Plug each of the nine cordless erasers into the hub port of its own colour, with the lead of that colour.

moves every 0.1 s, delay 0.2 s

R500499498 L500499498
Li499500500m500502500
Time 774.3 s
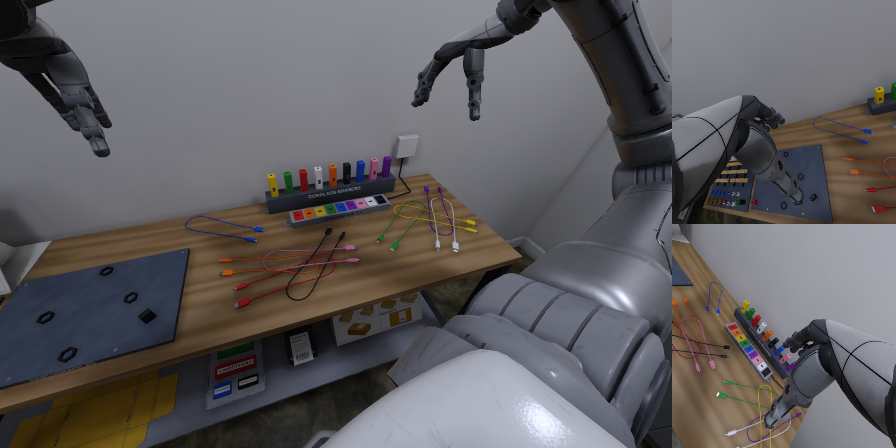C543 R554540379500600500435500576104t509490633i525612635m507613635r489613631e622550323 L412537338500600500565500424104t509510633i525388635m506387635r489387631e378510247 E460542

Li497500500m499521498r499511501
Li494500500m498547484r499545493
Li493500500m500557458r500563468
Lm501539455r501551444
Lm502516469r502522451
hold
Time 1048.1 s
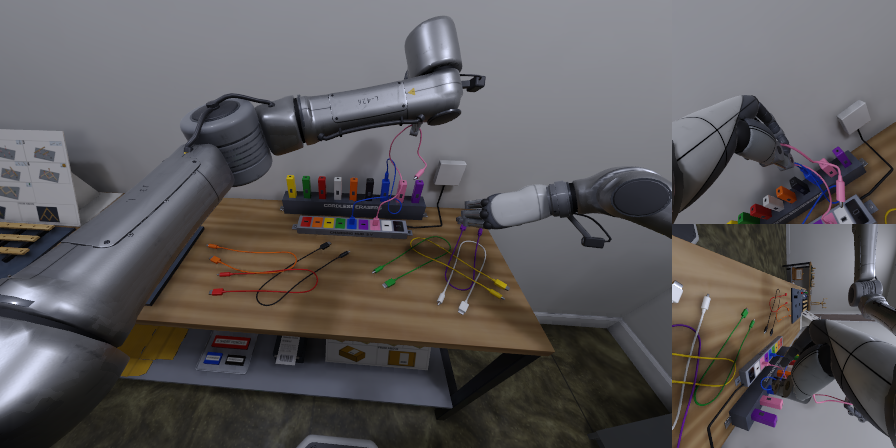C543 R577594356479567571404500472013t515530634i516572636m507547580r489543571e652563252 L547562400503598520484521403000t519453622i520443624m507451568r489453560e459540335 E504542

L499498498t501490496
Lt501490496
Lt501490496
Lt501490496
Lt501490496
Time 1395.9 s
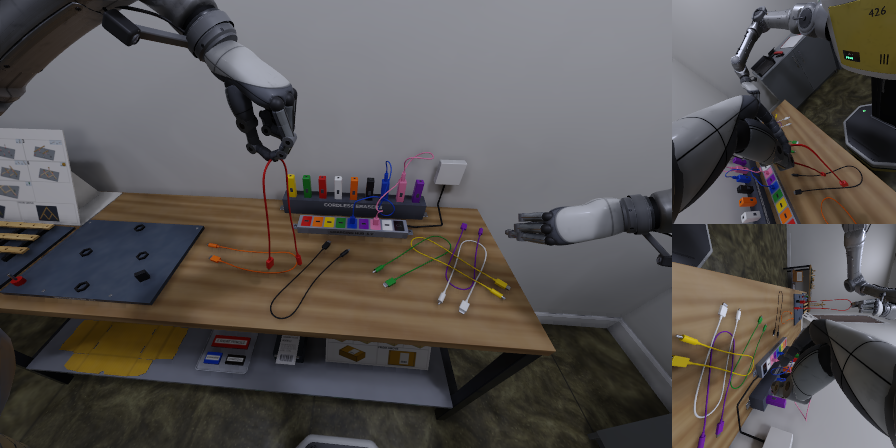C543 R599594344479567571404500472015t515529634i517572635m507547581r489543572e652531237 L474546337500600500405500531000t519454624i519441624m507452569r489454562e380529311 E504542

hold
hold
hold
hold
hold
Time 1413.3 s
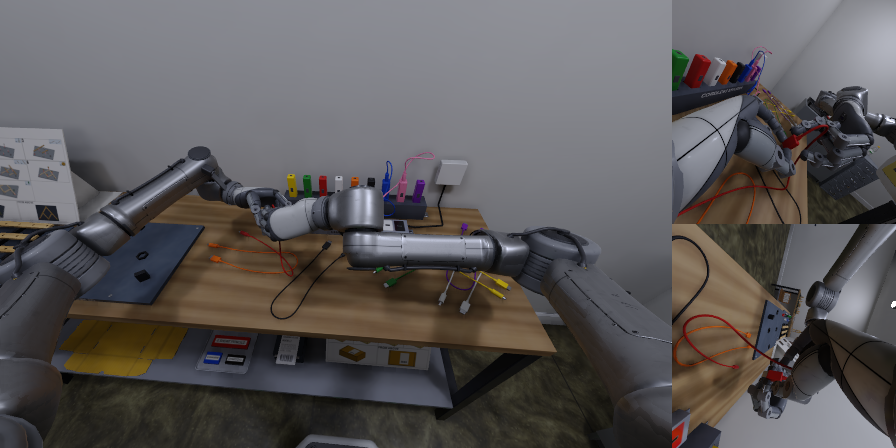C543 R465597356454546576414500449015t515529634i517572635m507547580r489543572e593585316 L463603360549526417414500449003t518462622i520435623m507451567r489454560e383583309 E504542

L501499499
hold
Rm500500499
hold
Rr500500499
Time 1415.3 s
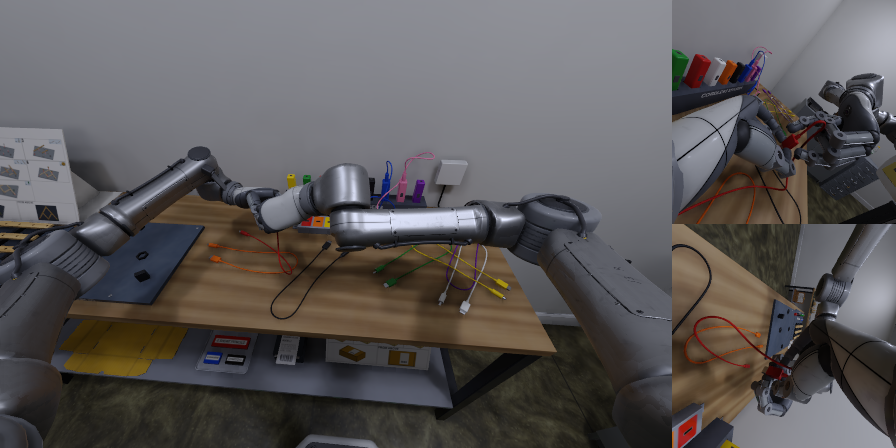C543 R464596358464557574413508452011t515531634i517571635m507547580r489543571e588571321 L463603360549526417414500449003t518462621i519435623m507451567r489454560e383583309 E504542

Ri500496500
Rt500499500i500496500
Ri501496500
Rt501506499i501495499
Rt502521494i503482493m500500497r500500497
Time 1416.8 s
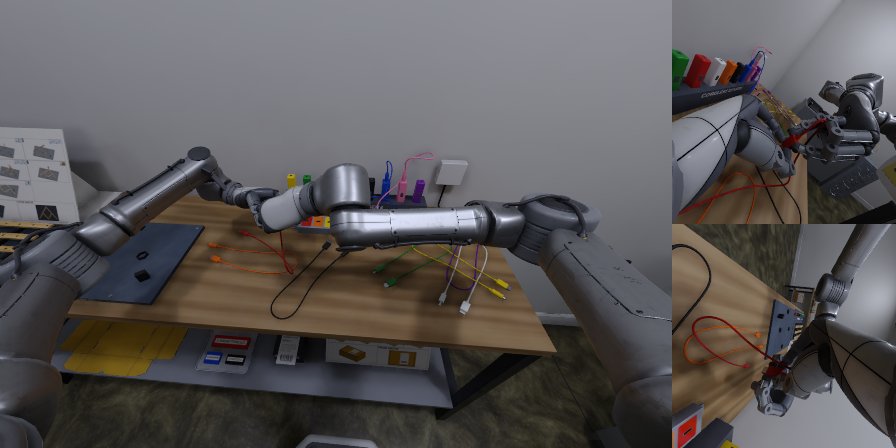C543 R464596358464557574413508452002t516537634i518563635m507548571r489545562e588571321 L463603360549526417414500449003t518462621i519435623m507451567r489454560e383583309 E504542

Rt504536483m500501497
Rt504536483r500502499
Rt504536483
Rt504536483
Rt504536483
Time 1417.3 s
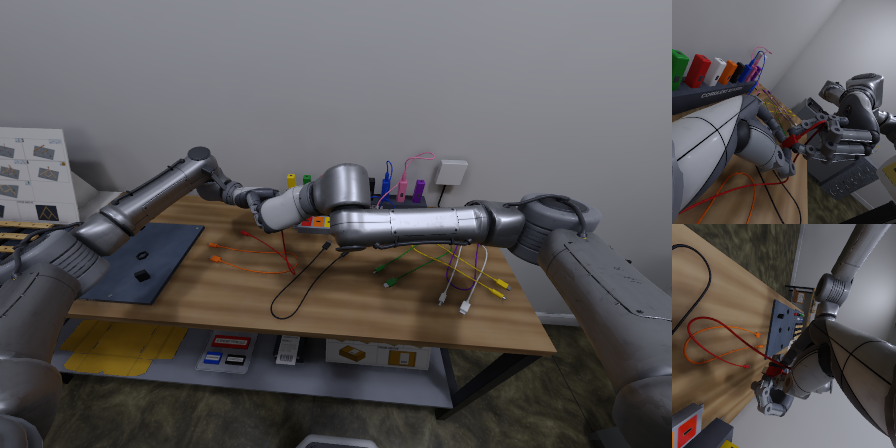C543 R464596358464557574413508452003t516537634i518563635m507549567r489547560e588571321 L463603360549526417414500449003t518462621i519435623m507451567r489454560e383583309 E504542

Rt504536483 Lt502492497i501507497
Rt504536483 Lt500499500i500501500
Rt504536483 Lt500501500i500499500
Rt504536483
Rt504536483 Lt500501500
Rt504536483 Li500499500
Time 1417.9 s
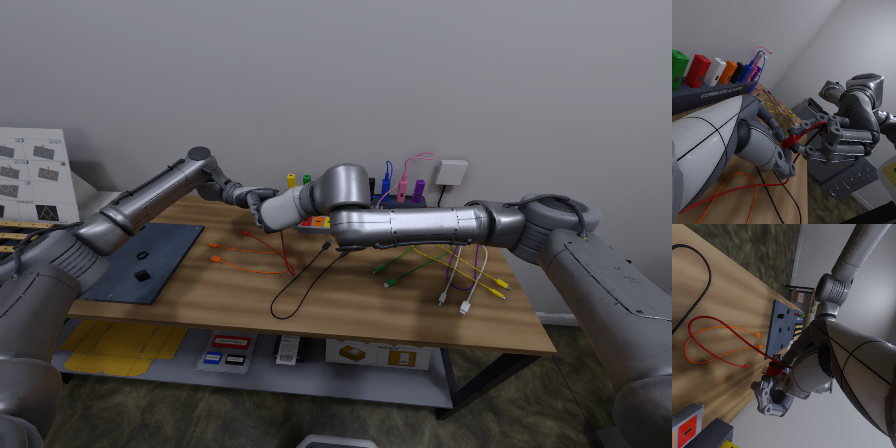C543 R464596358464557574413508452003t516537634i518563635m507549567r489547560e588571321 L463603360549526417414500449005t517464622i518433623m507451567r489454560e383583309 E504542

Rt504536483 Lt499504500i499496500
Rt504536483 Lt499506500i499494500m500501505r500502505
R501499499t504536483 Lm500502508r500503507
Rt504536483 Li500499500m500501509r500502508
Rt504536483 L497498503m500500507r500501506
Rt504536483 L490496512501499500500r500500504
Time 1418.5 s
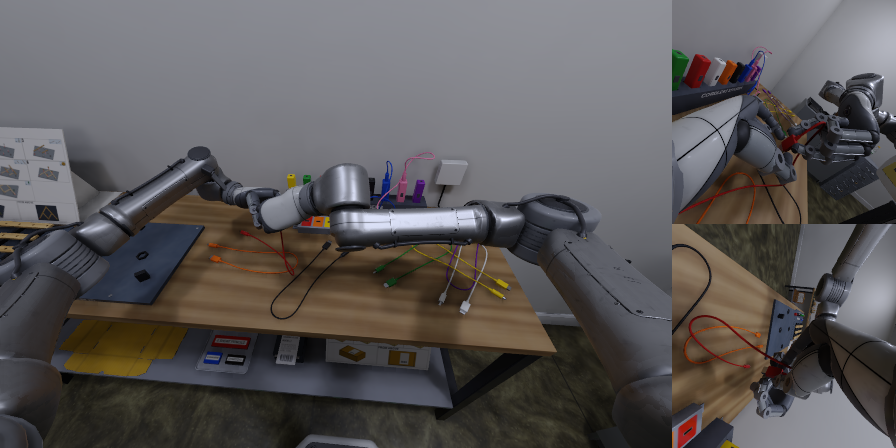C543 R464596359464557574413508452003t516537634i518563635m507549567r489547560e588571321 L463603360549526417414500449014t516470622i518427623m507453574r489456566e383583309 E504542

Rt504536483 L483495519504498502500m500500503
Rt504536483 L480496520509496506500
Rt504536483 L479496518513494509500
Rt504536483 L479497515515493510500e489481498
Rt504536483 L479499513515493510500
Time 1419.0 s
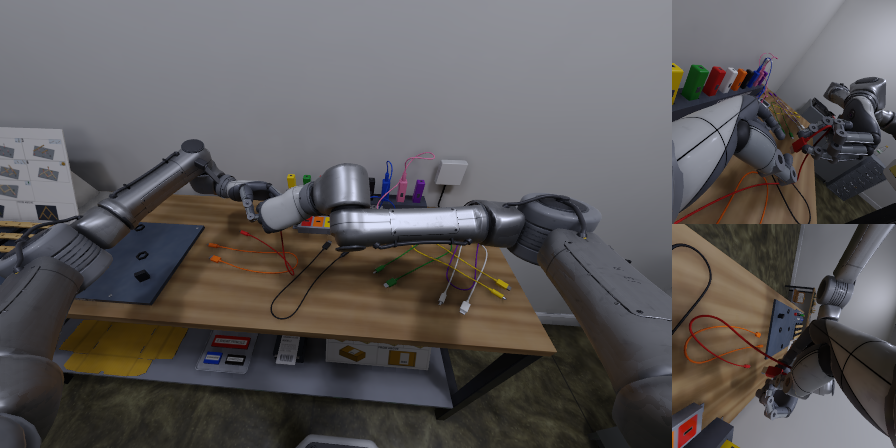C543 R464596358464557574413508452003t516537634i518563635m507549567r489547560e588571321 L456602368551535421416500445014t516470622i518428623m507453580r489457571e383579311 E504542

Rt504536483 L480500512515493511500
Rt504536483 L480501513515493511500
Rt504536483 L481501512514493512500
Rt504536483 L482502510513493512500
Rt504536483 L482503509513493512500
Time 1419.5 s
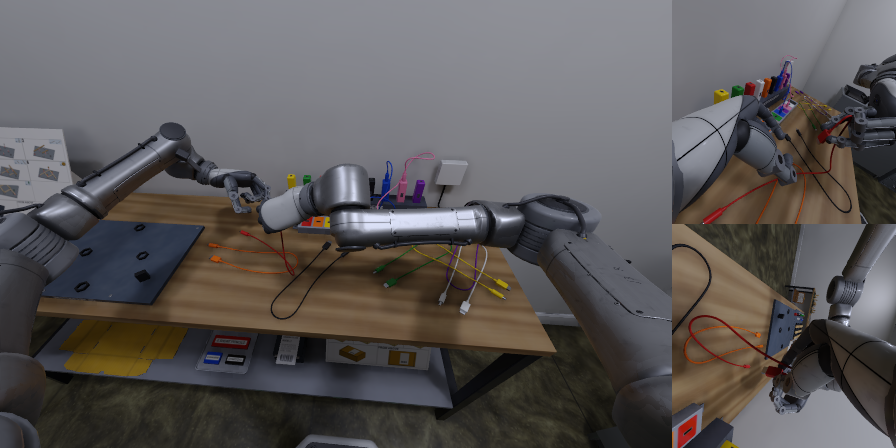C543 R464596359464557574413508452003t516537634i518563635m507549567r489547560e588571321 L445604376551562440424500436014t516470622i518428623m507453580r489457571e375571307 E504542

Rt504536483 L482505509513493512500
Rt504536483 L483506509513493513500
Rt504536483 L484507509513493513500
Rt504536483 L484509507512493514500
Rt504536483 L485510507512492514500e490491489
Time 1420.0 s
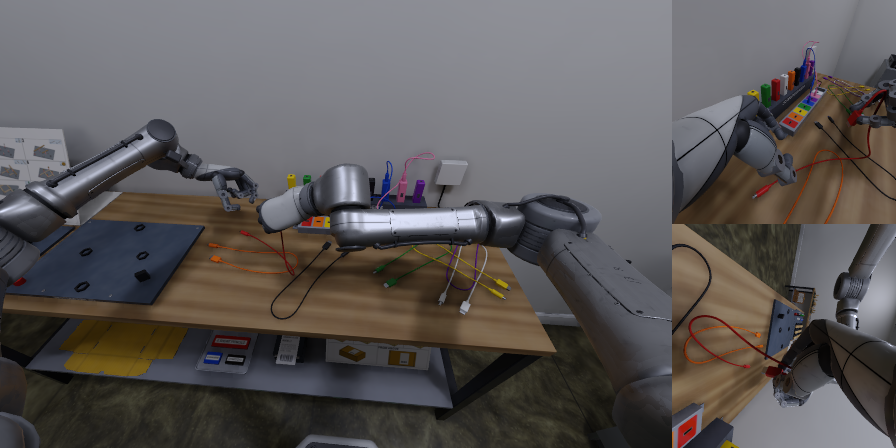C543 R464596359464557574413508452003t516537634i518563635m507549567r489547560e588571321 L435607383540583462432500427014t516470622i518428623m507453580r489457571e369566300 E504542

Rt504536483 L486510507512492514500e491490490
Rt504536483 L487512506511493514500
Rt504536483 L488514505510493515500
Rt504536483 L489517505510493515500
Rt504536483 L491519504510493515500
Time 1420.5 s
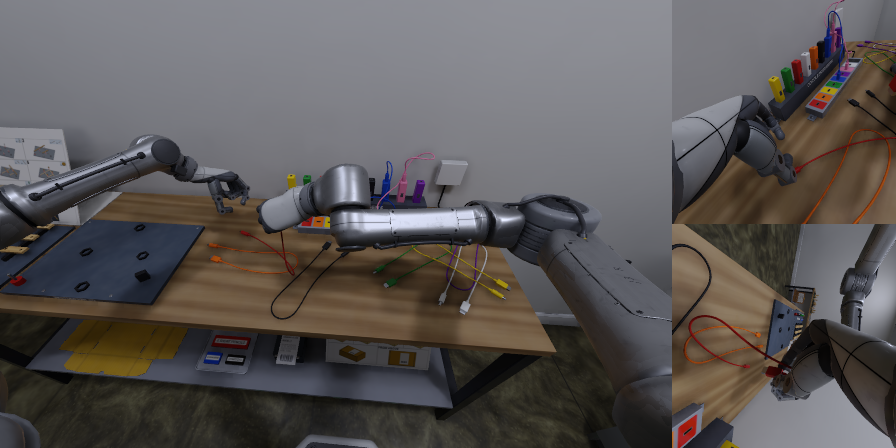C543 R464596359464557574413508452003t516537634i518563635m507549567r489547560e588571321 L425615388519597486443499418014t516470622i518428623m507453580r489457571e364562295 E504542

Rt504536483 L493521502509494513500
Rt504536483 L497521501507496509500
Rt504536483 L499518500504498506500
Rt504536483 L500509500
Rt504536483
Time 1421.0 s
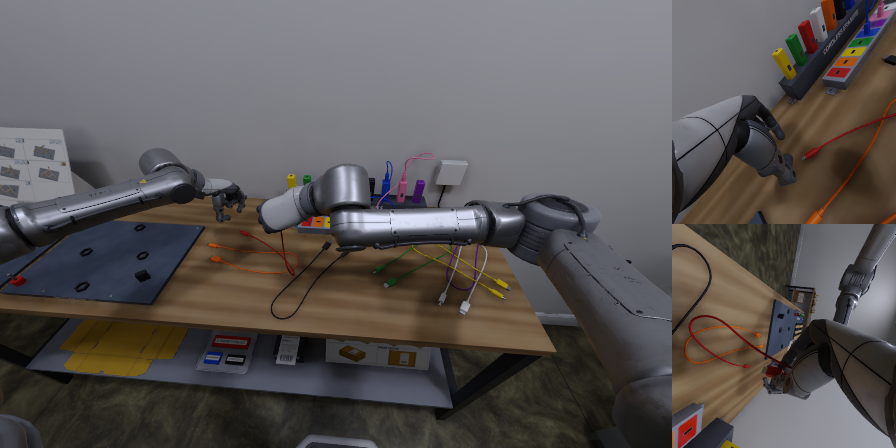C543 R464596359464557574413508452003t516537634i518563635m507549567r489547560e588571322 L421625391502600499451500413014t516470622i518428623m507453580r489457571e363565293 E504542

Rt504536483
Rt504536483
Rt504536483 L505505496500499500500t500497500i500502500
Rt504536483 L514517490500497500500t500498500
Rt504536483 L519526488500496500500t500500501i500500501
Rt504536483 L513526492t500499500i500500501
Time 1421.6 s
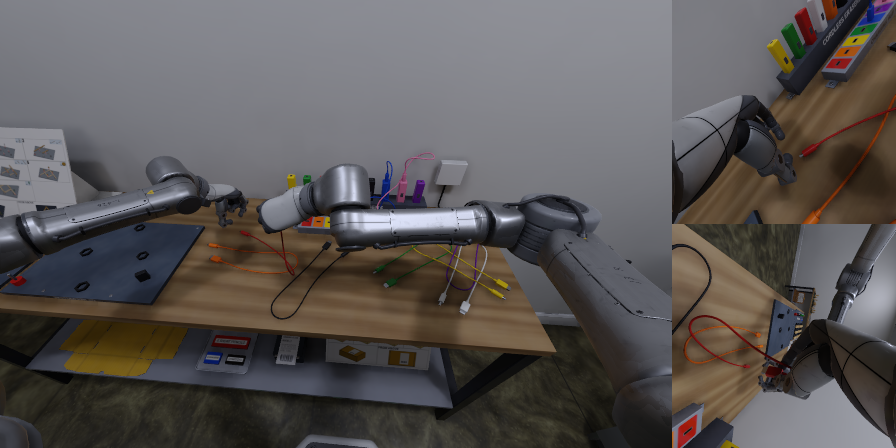C543 R464596359464557574413508452003t516537634i518563635m507549567r489547560e588571321 L423629389500600500452500412011t517469622i518429623m507453580r489457571e363568293 E504542

Rt504536483 L505521497t500495499i500504499m500500499r500500499
Rt504536483 L500514499t500499500i500502500m499500500r500500501
Rt504536483 L499507500i500501500r500500501
Rt504536483 L498503501m500500501
Rt504536483 L497501501
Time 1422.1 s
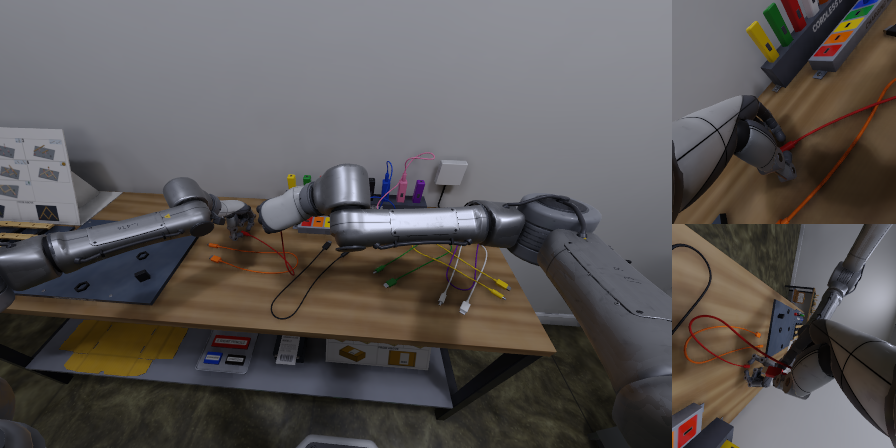C543 R464596359464557574413508452003t516537634i518563635m507549567r489547560e588571321 L426639388500600500454500411009t517467622i518431624m506453580r489457571e365575293 E504542

Rt504536483 L496499501
Rt504536483 L495499501
Rt504536483 L498500501
Rt504536483 L500501500
Rt504536483
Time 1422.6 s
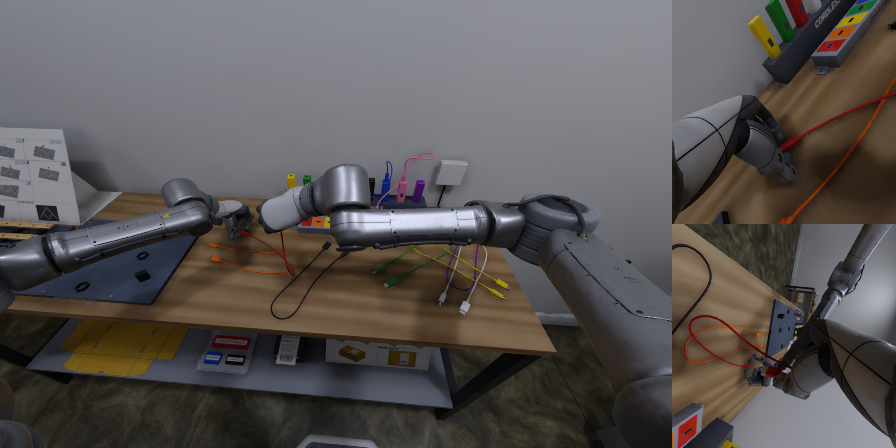C543 R464596359464557574413508452003t516537634i518563635m507549567r489547560e588571322 L424640389500600500454500411009t517468622i518431623m507453580r489457572e365575293 E504542

Rt504536483 Li500499501
Rt504536483 Li500498501
Rt504536483
Rt504536483 Lt501497500i500502501
Rt504536483 Lt501495500i500504501
Rt504536483 Lt501495500
Rt504536483 Lt501495500i501505500
Rt504536483 Lt501495500i501505500
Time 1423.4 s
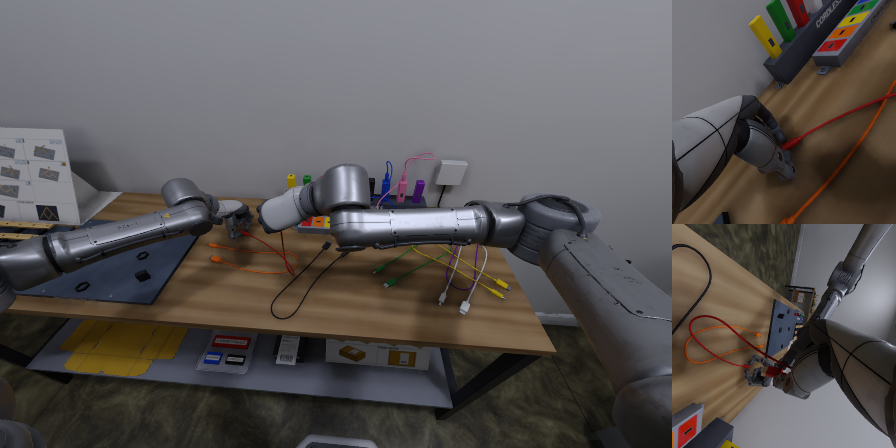C543 R464596359464557574413508452003t516537634i518563635m507549567r489547560e588571322 L424640389500600500454500411004t517464622i518434624m507453580r489457572e365575293 E504542

Rt504536483 Lt501495500i500505500
Rt504536483 Lt500498499i500502499r500500499
Rt504536483 Lt501494497i501505497m500500497r500500497
Rt504536483 Lt501490496i502509495
Rt504536483 Lt501490496i502510496m500500496r500500497
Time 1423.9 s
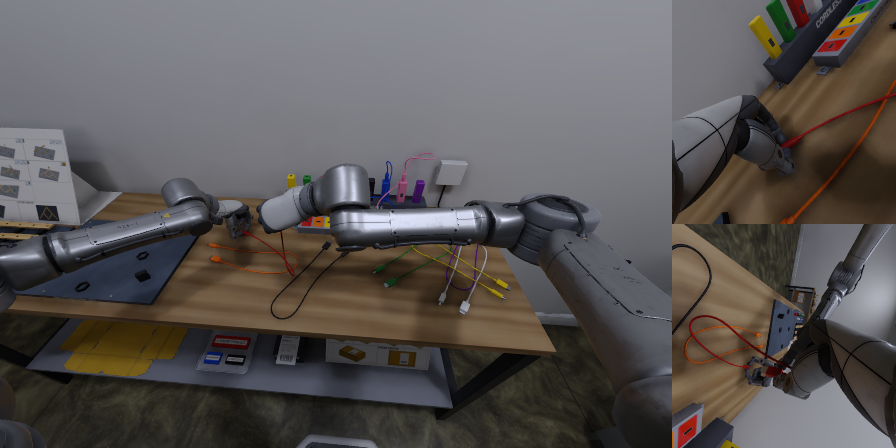C543 R464596359464557574413508452003t516537634i518563635m507549567r489547560e588571322 L424640389500600500454500411000t518460622i519437623m507453580r489457570e365575293 E504542

R503501504500501500500t504536483 L501497498t500490496m500500497r500500497
R507507516499504500500t504536483 L501492498t500491497m500500497r500500497
R512515529498509501500t504536483 L502483498t501491497m500500497r500500497
R515521539497514501500t504536483i506465482 L503473497t501491497m500500497r500499497e497484501
R516524542497518501500t504536483 L503467495499500497500e496480501
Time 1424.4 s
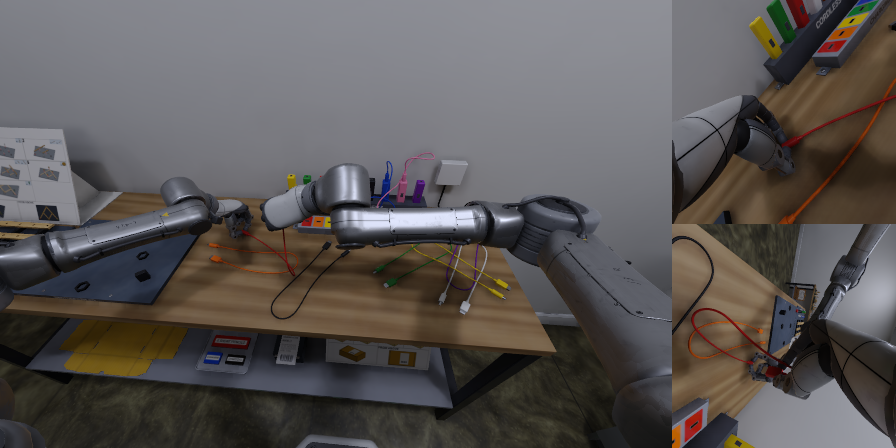C543 R467601367470559575409507459003t516537634i518563635m507549567r489547560e589573321 L424636388500600500454500411000t518460622i520438623m507453574r489456565e364573293 E504542

R515524541497520501500t504536483 L503467494495499491500t501491496m500500497r500499497e495481498
R512525537496520501500t504536483 L503471493493498485500t501491496m500500497e496482499
R510525534496521500500t504536483 L503475492491498483500e496486497
R507524529497519500500t504537483 L503477492491498483500t501491497m500499498r500499499
R505521524498517501500t504537483 L505479491491498482500
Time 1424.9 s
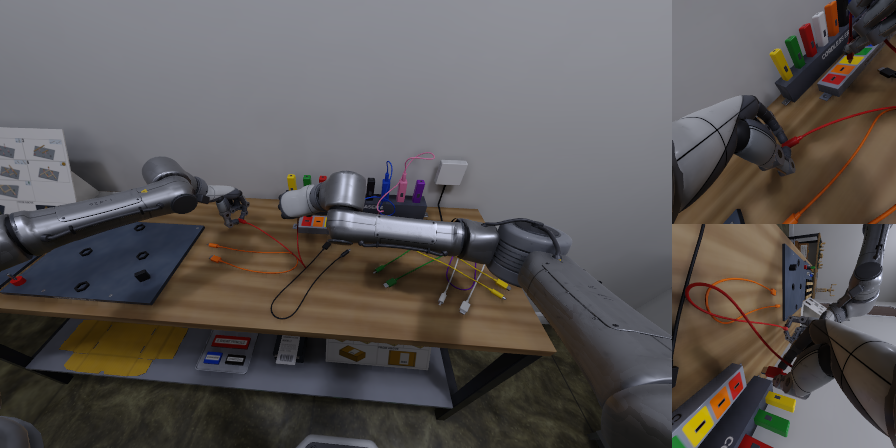C543 R473613386493564576401504488003t516537634i518563635m507549567r489547560e582586319 L426622386517598492456500410000t518460622i520438623m507453570r489455562e361563291 E504542

R504518517499512501500t504537483 L505481490492498482500
R503514512499508500500t505537483 L506484489492498482500
R502509508500505500500t505536483 L506485489492498482500
Rt505536483 L507486488492498482500
R501501500t505536483 L508486487492498482500
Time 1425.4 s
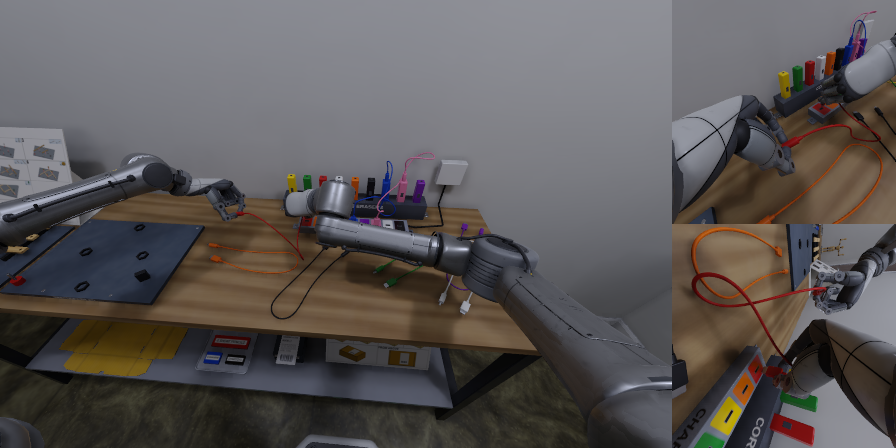C543 R476621395508567574400504507003t516537634i518564636m507549567r489547560e574593317 L430613380547586480460500408000t518460622i520438623m507452568r489454561e359562287 E504542

Rt505536483 L508487485492498482500
R501499499t505536483 L509488484492498482500
Rt505536483 L510489483492498482500
Rt505536483 L512489482493498482500
Rt505536483 L514490479493498481500e496512488
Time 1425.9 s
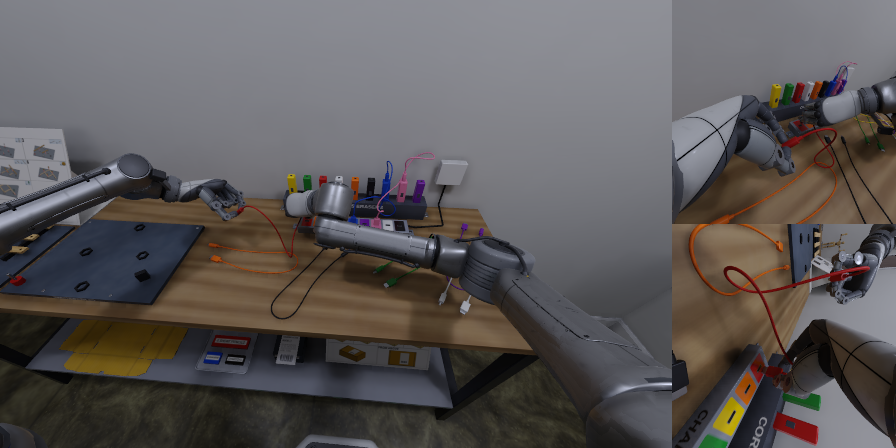C543 R476622395508566574400504508003t516537634i518564636m507549567r489547560e574594317 L436606372574561471464500407000t518460622i520438623m507452568r489454561e357566282 E504542

Rt505536483 L514491479493498483500e496512487
Rt505536483 L513492480494498486500e497511489
Rt505536483 L511493483496499489500
Rt505536483 L509495486497499491500
Rt505536483 L507496490498500494500
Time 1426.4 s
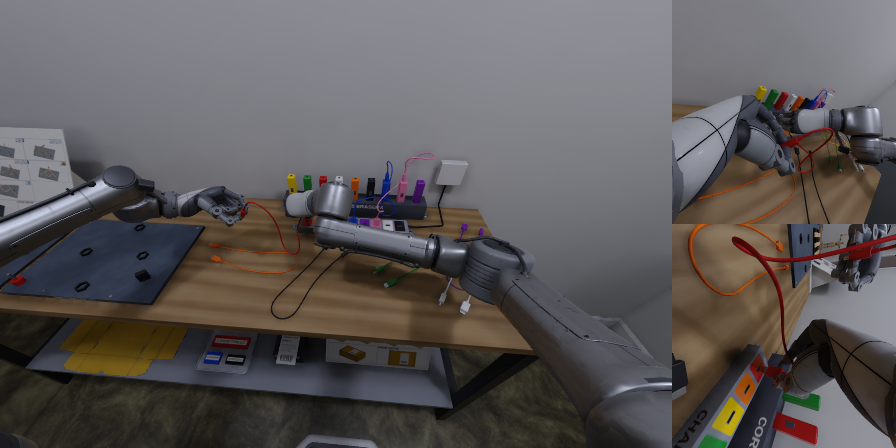C543 R476622395508566574400504508003t516537634i518564636m507549567r489547560e574594317 L442601364587539470467500406000t518460622i520438623m507452568r489454561e354571276 E504542

Rt505536483
Rt505536483
Rt505536483
Rt505536483
Rt505536483
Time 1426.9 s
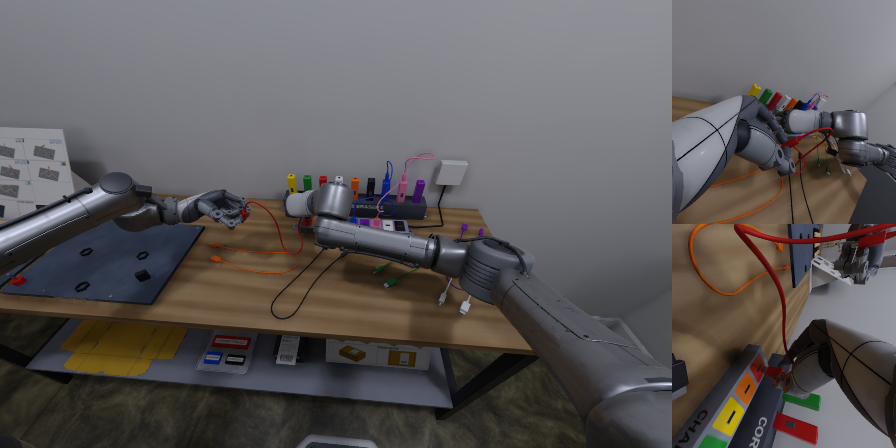C543 R476622395508566574400504508003t516537634i518564636m507549567r489547560e574594317 L443600361589534469467500406000t518460622i520438623m507452568r489454561e354572274 E504542

Rt505536483
R501499498501499501500t505536483
R502501497503499503500t505536483
R503503497504498504500t505536483
R502504498t505536483
R501503498t505536483
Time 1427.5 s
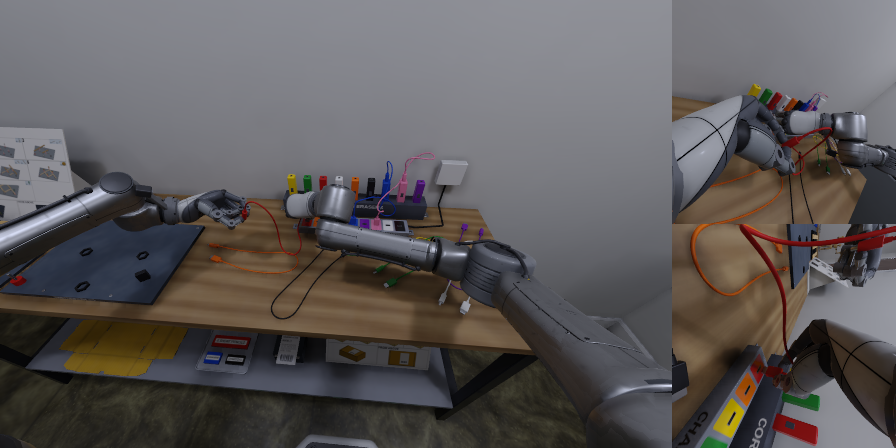C543 R476623395504564577400500506003t516537634i518564636m507549567r489547560e575597316 L443600361589534469467500406000t518460622i520438623m507452568r489454561e354572274 E504542

R500503498t505536483
R501503499t505536483
R501504499t505536483
R501504499t505536483
R501503499t505536483
